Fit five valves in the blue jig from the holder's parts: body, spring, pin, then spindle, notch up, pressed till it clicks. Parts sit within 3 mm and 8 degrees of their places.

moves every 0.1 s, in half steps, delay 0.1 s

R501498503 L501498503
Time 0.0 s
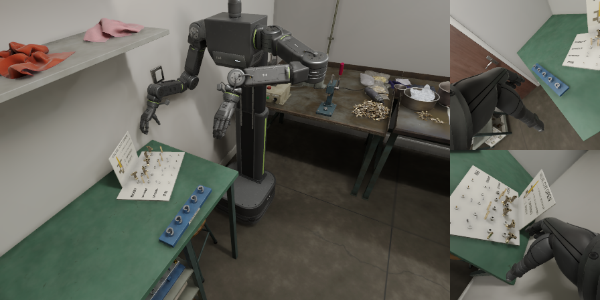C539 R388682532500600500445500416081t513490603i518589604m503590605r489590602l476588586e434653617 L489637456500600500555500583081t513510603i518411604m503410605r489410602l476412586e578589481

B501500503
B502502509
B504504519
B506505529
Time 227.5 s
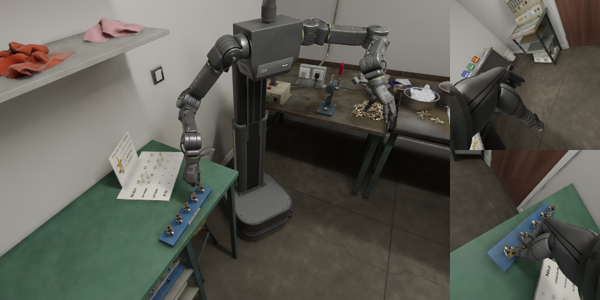C539 R459692435506596529477529407000t513529605i514545606m506537557r492535551l482534546e445638519 L645637468500600500456500590081t513510603i518411604m503410605r489410602l476412586e668589558

R505498519457500510500
R506498522455500511500
R503502518463500509500
R502508513476500505500
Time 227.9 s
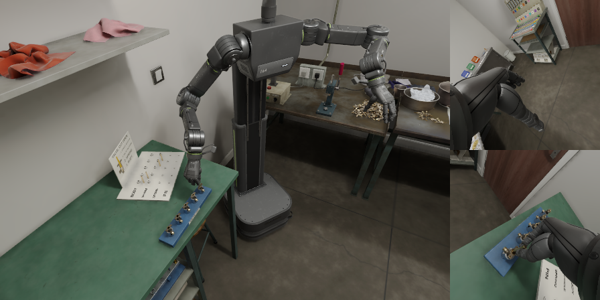C539 R459693437501600506475506403000t514529605i514545606m506537557r492535551l482534546e447639530 L645637469500600500456500590081t513510603i518411604m503410605r489410602l476412586e668589558

R500514507486500504500t500508497i501498498
R501514505
R501516505495500501500
R500512504
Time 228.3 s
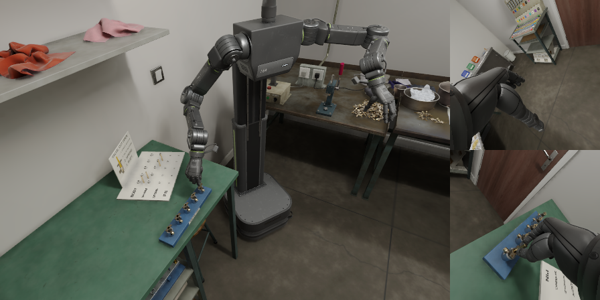C539 R459694438499600501475500403000t514532604i514548606m506537557r492535551l482534546e450641534 L645637468500600500456500590081t513510603i518411604m503410605r489410602l476412586e668589558

Rt499504499i500494498
hold
R499498502
hold
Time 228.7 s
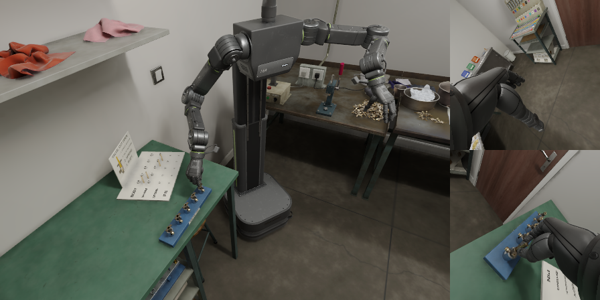C539 R460695438499600499476499403000t512532604i513548605m506537557r492535551l482534546e450641534 L645637469500600500456500590081t513510603i518411604m503410605r489410602l476412586e668589558

hold
hold
hold
hold
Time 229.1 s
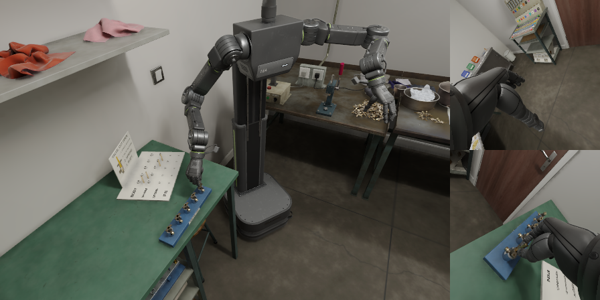C539 R459695438499600499475499403000t512532604i513548605m506537557r492535551l482534546e450641534 L645637468500600500456500590081t513510603i518411604m503410605r489410602l476412586e668589558

hold
hold
hold
hold
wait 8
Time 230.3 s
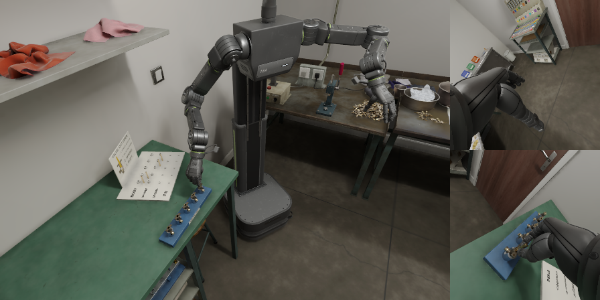C539 R459695438499600499475499403000t512531604i513548605m506537557r492535551l482534546e450641534 L645637468500600500456500590081t513510603i518411604m503410605r489410602l476412586e668589558

hold
hold
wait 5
Rt501505499
hold
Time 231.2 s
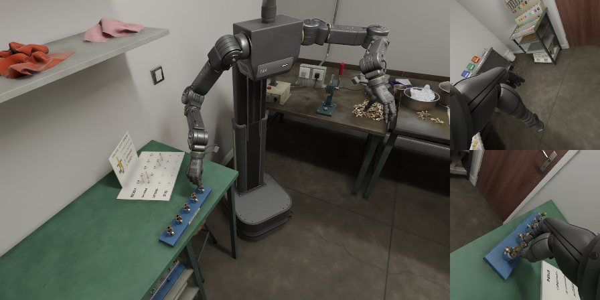C539 R459695438499600499475499403000t513532604i513548605m506537557r492535551l482534546e450641534 L645637468500600500456500590081t513510603i518411604m503410605r489410602l476412586e668589558

hold
hold
hold
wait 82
R498500503501500498500
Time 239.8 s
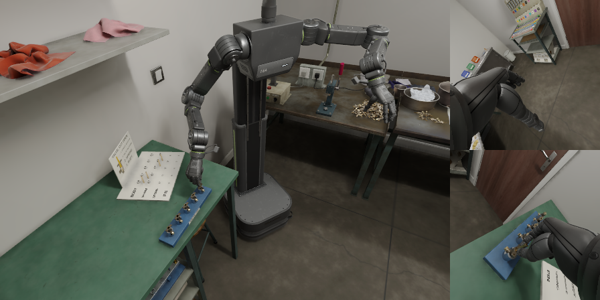C539 R459695438499600499475499403000t513532604i513548605m506537557r492535551l482534546e450641534 L645637468500600500456500590081t513510603i518411604m503410605r489410602l476412586e668589558

R499502506
R500502507
R500502507501500498500
R500502504
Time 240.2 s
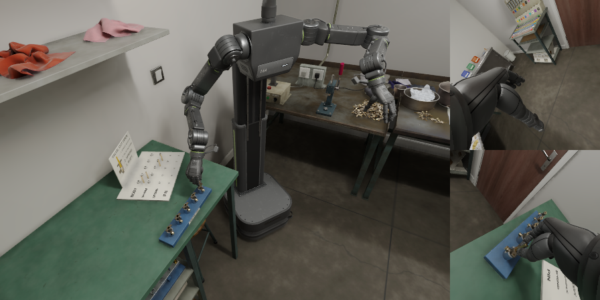C539 R460695439500600500475500403000t513532604i513548605m506537557r492535551l482534546e450641535 L645637468500600500456500590081t513510603i518411604m503410605r489410602l476412586e668589558

hold
hold
hold
hold
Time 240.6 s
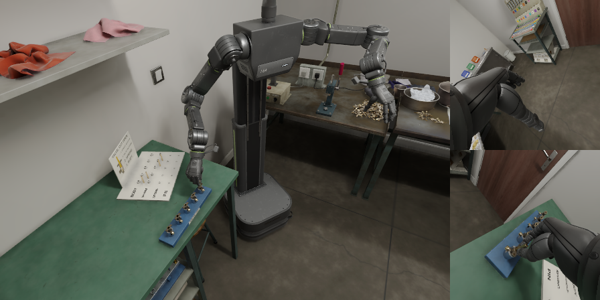C539 R460695439500600500475500403000t513532604i513548605m506537557r492535551l482534546e450640535 L645637468500600500456500590081t513510603i518411604m503410605r489410602l476412586e668589558

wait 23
Rt500504499i501496499
Rt500501500i500499500
Rt500499500i500501500
Rt500499500i500501500
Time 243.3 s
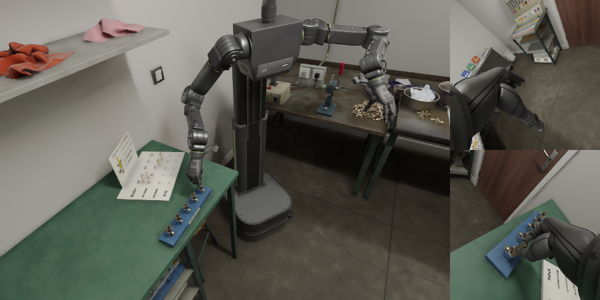C539 R460695439500600500475500403000t513531605i513548606m506537557r492535551l482534546e450640535 L645637468500600500456500590081t513510603i518411604m503410605r489410602l476412586e668589558

Rt500498500i500502500
Rt500497500i499503500
Rt500494500i499505500m500500501r500500501l500500501
Rm500500502r500500502
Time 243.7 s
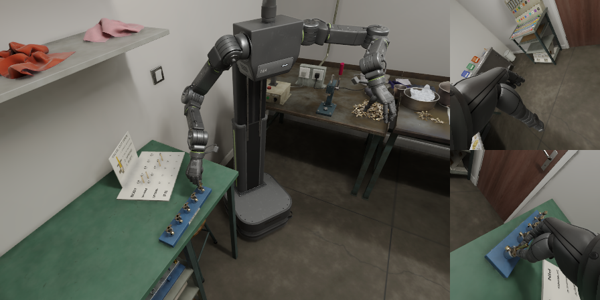C539 R459696439500600500475500403004t512528605i513551606m506537557r492535551l482534546e450640535 L645637468500600500456500590081t513510603i518411604m503410605r489410602l476412586e668589558

Rr500499503l500499502
Ri500502500m500500502l501499502
Rm500500502r500499502l501499502
Rr500500502
Rm500500502l500500501
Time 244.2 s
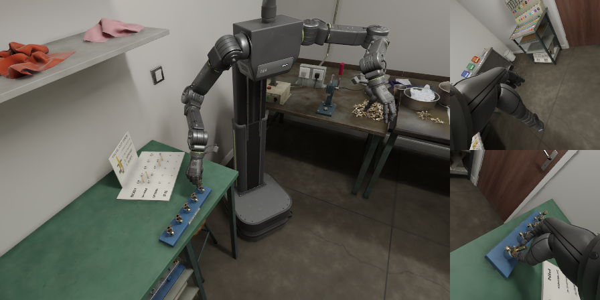C539 R460696439500600500475500403009t512524605i513555606m506537561r492534555l483532549e450640535 L645637468500600500456500590081t513510603i518411604m503410605r489410602l476412586e668589558

Rl500500501
hold
Rm500499501
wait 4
R500498504
hold
hold
hold
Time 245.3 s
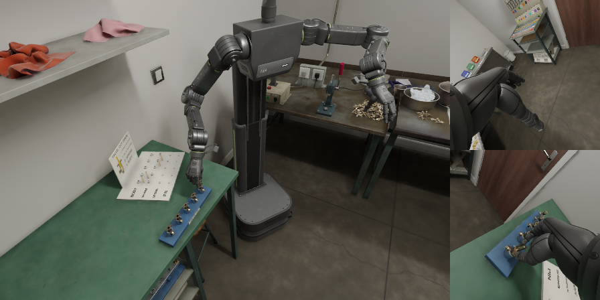C539 R460695439500600500475500403009t512524605i513555606m506536562r492534555l482532550e450640535 L645637468500600500456500590081t513510603i518411604m503410605r489410602l476412586e668589558

hold
R499484502
R500470500
R499458495
R496460486
